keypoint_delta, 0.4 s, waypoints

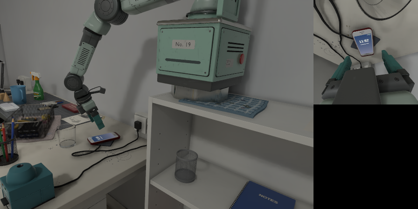R -267 355 893, 32 92 23, -58 0 82, 94. Camera 462, 1 27 96, 100 -5 0

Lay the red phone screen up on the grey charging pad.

R491481495503499499505500500
